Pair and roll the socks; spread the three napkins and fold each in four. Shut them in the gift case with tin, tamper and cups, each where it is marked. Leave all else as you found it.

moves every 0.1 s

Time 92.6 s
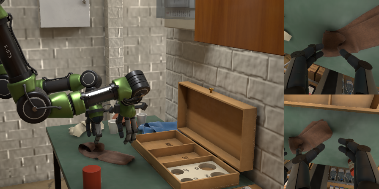C513 R486617577495600507551509414034t500474645i512525647m488525647e416573529 L452628611490597521542523412041t500529646i512472647m488471647e364576621

L495493509482499491500
L493494513482499491500
L491495517482499491500
L490496519483499491500
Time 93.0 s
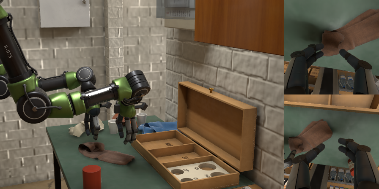C513 R486617577495600507551509414034t500474645i512525647m488525647e416573529 L451626615500600500545500410040t500529646i512472647m488471647e357577623

L491498518485499493500
L492499515489499494500
L495500510493500496500
hold
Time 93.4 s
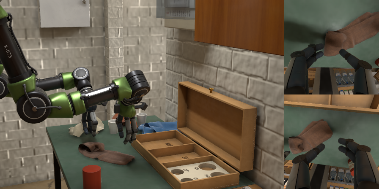C513 R486617577495600507551509414034t500474645i512525647m488525647e416573529 L448626620508599485545483412040t500529646i512472647m488471647e352577623

hold
L499499500
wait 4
L499499499
hold
hold
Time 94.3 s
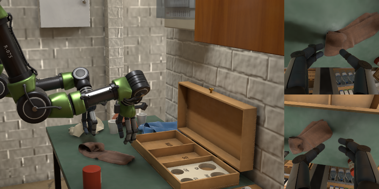C513 R486617577495600507551509414034t500474645i512525647m488525647e416573529 L448626620508598484544482412040t500529646i512472647m488471647e352577623

hold
L496501503497501499500
L493503506494502497500
L491508509489503495500
L490514509486504494500
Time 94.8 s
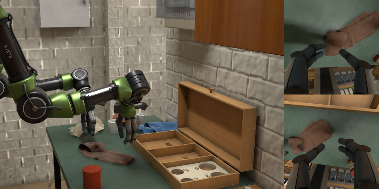C513 R486617577495600507551509414034t500474645i512525647m488525647e416573529 L447627621510597478542476413040t500529646i512472647m488471647e351578623

L492519507484505493500
L495522504485504493500
L498523500488504494500
L499523497492503496500
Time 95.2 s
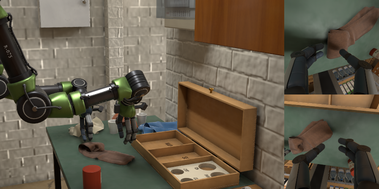C513 R486617577495600507551509414034t500474645i512525647m488525647e416573529 L445634623516591461535458417040t500529646i512472647m488471647e352577623

L500519495
L501514495
hold
L500503498
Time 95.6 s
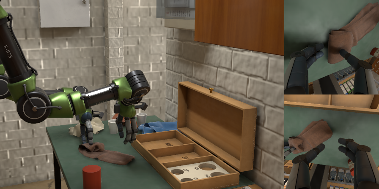C513 R486617577495600507551509414034t500474645i512525647m488525647e416573529 L445639621517589457533454418040t500529646i512472647m488471647e354577624

hold
hold
hold
L499500499t500495500i500505500m500505500
L500501498
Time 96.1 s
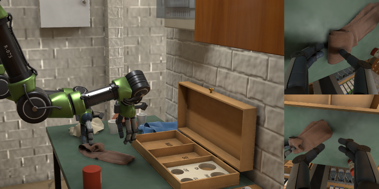C513 R486617577495600507551509414034t500474645i512525647m488525647e416573529 L445640621517589457533454418036t500527646i512474647m488473647e354577624

L500502497t500495500i500505500m500505500
Lt500495500i500505500m500505500
L500501498t500495500i500505500m500505500
L500501498t500495500i500505500m500505500
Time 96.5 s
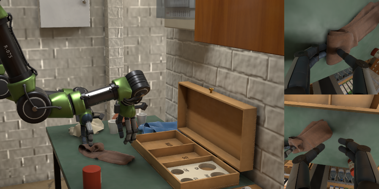C513 R486617577495600507551509414034t500474645i512525647m488525647e416573529 L446640620517589457533454418025t500521646i512480647m488479647e354577624

L500502498t500494500i500505500m500505500
L500502498t500494500i500505500m500505500
L500502497t500494500i500505500m500505500
Lt500494500i500505500m500505500
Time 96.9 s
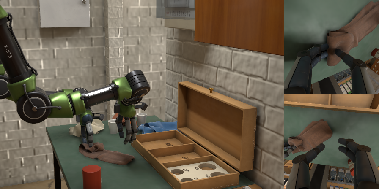C513 R486617577495600507551509414034t500474645i512525647m488525647e416573529 L446641620517589457533454418015t500517646i512484647m488485647e354577624

L500502497t500493499i500505500m500505500
Lt500495499i500505500m500505500
Lt500498499i500506500m500505500
L499502499i500506500m500506500
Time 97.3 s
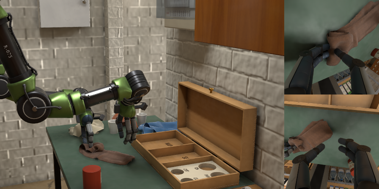C513 R485617577495600507551509414034t500474645i512525647m488525647e416573529 L446641619517589457533454418011t500516647i512488647m488488647e354577624

Li500507499m500507499
Li500507499m500507499
Li500508499m500507499
Lm500507499
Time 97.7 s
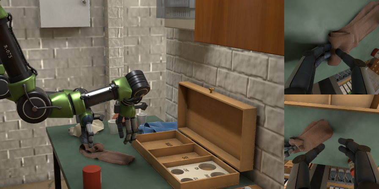C513 R485617577495600507551509414034t500474645i512525647m488525647e416573529 L446641619517589457533454418009t500518647i512492648m488492648e354577624

Lt500496499i500508499m500508499
Lt500492497i500506497m500506497
Lt500482493i500513494m500513494
Lt500473487i500519489m500519489
Lt500471486i500521489m500521489
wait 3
R500499499
R502499495500501500500 L499499499502499501500
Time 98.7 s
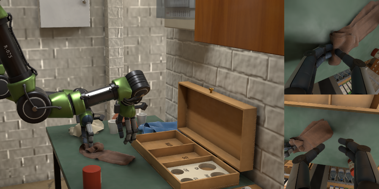C513 R486617577495600507551509414034t500474645i512525647m488525647e416573529 L446641619517589457533454418004t500516646i512495647m488495647e354577624

R505498491500502499500 L499496499504499502500
R508498484499503499500 L499493498507498503500
R511497479499504499500 L500490498509498504500
R513496475499505499500 L500488497510498504500
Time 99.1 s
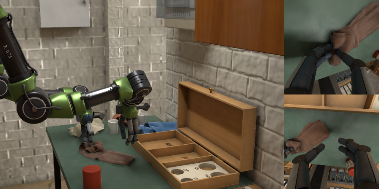C513 R488617573496600507548508413034t500474645i512525647m488525647e417573528 L446640619515592463536461415004t500516646i512495647m488495647e353577623

R514496474498506499500 L501487498511498505500
R515496474498507499500 L500487497512497505500
R515497474498507499500 L501488497513497506500
R515497474498506499500 L501489496513496506500
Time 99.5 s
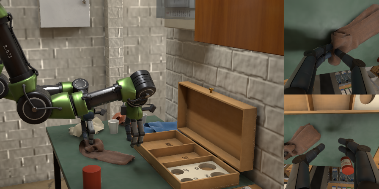C513 R494616564498600505542506409034t500474645i512525647m488525647e419573526 L447636618510597477540475412004t500515646i512494647m488494648e351578623

R514498474498505499500 L502490495513495507500
R515498474498505499500 L504491493514494507500
R515498474498505499500 L506492491514493508500
R515498475498505499500 L508492489514493508500
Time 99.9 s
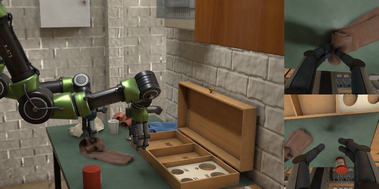C513 R499615555499600503536504407034t500474645i512525647m488525647e421572524 L448633617502600493547493412003t500515645i512494648m488494648e353577623

R515498475498505499500 L510493487515493509500
R514498477498505499500 L512494485515493509500t500475487
R514498478498505499500 L512495484515492508500
R511499483498505500500 L511496485513493507500
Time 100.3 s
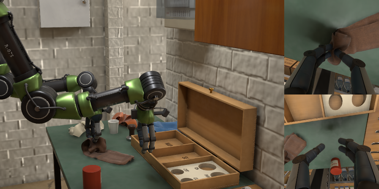C513 R504615547500600501531501405034t500474645i512525647m488525647e424571522 L451631612492599510554513417003t500514645i512494648m488494648e360577622

R508499487498504500500 L509497487510495505500
L506498492506497503500
R501499497
hold
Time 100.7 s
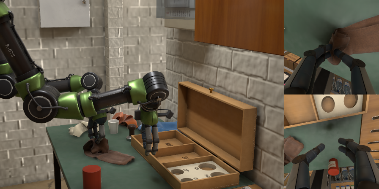C513 R506615544500600500527500404034t500474645i512525647m488525647e426570522 L454630609486597519557524421003t500514645i512494648m488494648e365576621

hold
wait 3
R499499501
hold
hold
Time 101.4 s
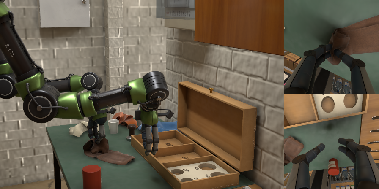C513 R506615544500600500527500404034t500474645i512525647m488525647e426570522 L454630609486597519557524421003t500514645i512494648m488494648e366576621

L501499498502498502500
L504500496505497504500
L509501492508494507500
L512502490510492509500
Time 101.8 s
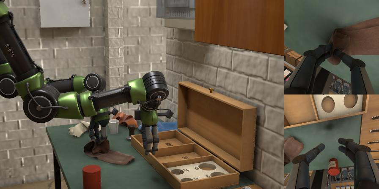C513 R506615544500600500527500404034t500474645i512525647m488525647e426570522 L456631608480595524559531426003t500514645i512494648m488494648e370575620

L514502488512491510500
L515503488513491510500
L515504489513491511500
L514506489512491511500
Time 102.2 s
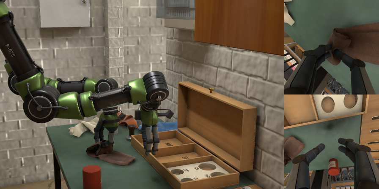C513 R507615544500600500527500404034t500474645i512525647m488525647e426570522 L461632604465587535561549438002t500513644i512494648m488494648e383571615

L514508490511491511500
L514511490511492511500
L512511492509493509500
L508509494507495507500
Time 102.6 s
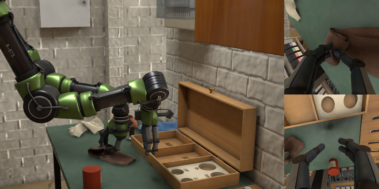C513 R507615544500600500527500404034t500474645i512525647m488525647e426570522 L465636601451577541559564451002t500513644i512494648m488494648e399563609

hold
hold
L499500500
hold
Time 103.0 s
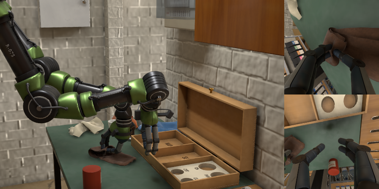C513 R506615544500600500527500404034t500474645i512525647m488525647e426570522 L466636600448575542558567453002t500513644i512494648m488494648e404559607

L499500501500500500500
hold
hold
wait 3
L498499501
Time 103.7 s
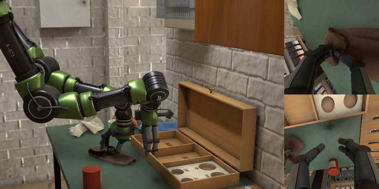C513 R506615544500600500527500404034t500474645i512525647m488525647e426570522 L466636601448575542558567453002t500513644i512494648m488494648e404559607

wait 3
Lt500479489i500519489m500519489
Lt500491496i500506495m500506495
Lt500508500i500487498m500487498
Lt500517501i500479499m500479499
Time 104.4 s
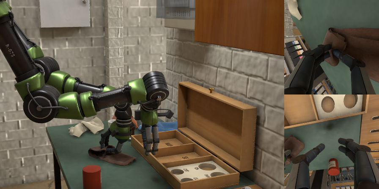C513 R507615544500600500527500404034t500474645i512525647m488525647e426570522 L466636601448575542558567453005t500513644i512491647m488491647e404559608

Lt500519502i500477500m500478500
Lt500514501i500484500m500484500
Li500494500m500494500
Lt500504500
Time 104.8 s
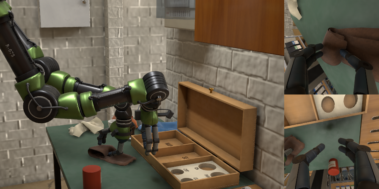C513 R507615544500600500527500404034t500474645i512525647m488525647e426570522 L466636601448575542558567453044t500532645i512470646m488470647e404559608

Lm500501500
L498499501
Lt500500501
L498498502
Lt500499501
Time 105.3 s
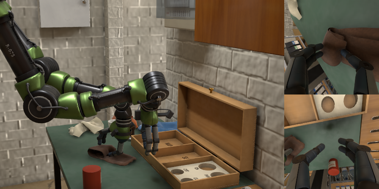C513 R507615544500600500527500404034t500474645i512525647m488525647e426570522 L466636601448575542558567453045t500532646i512471646m488471647e404559608

L498498502t500499500
L497498502t500498500
L497497502
L499497500499500499500
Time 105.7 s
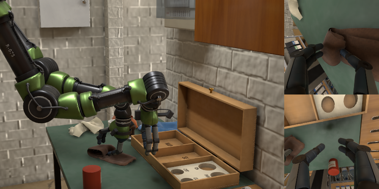C513 R507615544500600500527500404034t500474645i512525647m488525647e426570522 L465636601448575542558567453043t500531646i512471646m488471647e403560608

L503498497497500496500
L506498494494500493500
L507497493491500489500
L506493494488500486500
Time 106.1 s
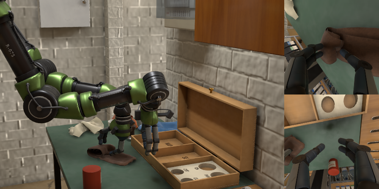C513 R507615544500600500527500404034t500474645i512525647m488525647e426570522 L467635599454580538562560449043t500530646i512471646m488471647e400562609

L503488497487500483500
L500483500486500482500
L498480501486500483500
L497480502486500483500
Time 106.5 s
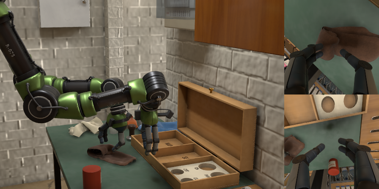C513 R506615544500600500527500404034t500474645i512525647m488525647e426570522 L469631598471593524572537442043t500530646i512471646m488471647e388569614

L496483502486501483500
L495487504486502483500
L491491506485503484500
L487494509485503484500
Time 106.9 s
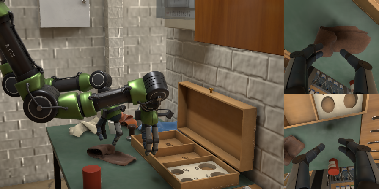C513 R507615544500600500527500404034t500474645i512525647m488525647e426570522 L468626599490599508576513436043t500530646i512471646m488471647e374574619

L482495512485503484500
L480496513487503484500
L482498512489503487500
L486499509492502490500
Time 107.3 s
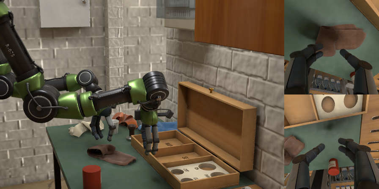C513 R506615544500600500527500404034t500474645i512525647m488525647e426570522 L463625602508599492573489433043t500530646i512471646m488471647e359577622

hold
hold
hold
hold
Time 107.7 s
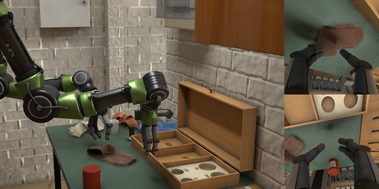C513 R506615544500600500527500404034t500474645i512525647m488525647e426570522 L461625604513598488572482433043t500530646i512471646m488471647e355577622

hold
R494499507499499499500t500498500i500502499m500502499 L495497508
R488499514t500495500i500505499m500505499 L491495517
R481499524497497499500i500505500m500505500 L485492529501499501500
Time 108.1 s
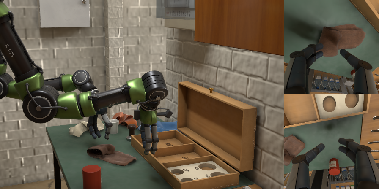C513 R505615546500600499528499404037t500472645i512526646m488527646e425571522 L460625606513598488572483433043t500530646i512471646m488471647e354577623

R475500532496496498500 L481490538502498502500
R471501537495495498500 L479489544502498503500
R469501539495495498500 L478488547502498503500
R469501539495495498500 L478488547502498503500
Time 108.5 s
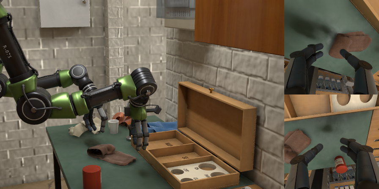C513 R497615557502600494533493406044t500469645i512530647m488530647e418573526 L454621620511599490574485434043t500530646i512471646m488471647e350578622

R469502540495495498500 L479488547503498503500
R469503540495495498500 L479489547503497503500
R468504541495495498500 L480489547503498503500
R468503541495495498500 L480490547503498503500
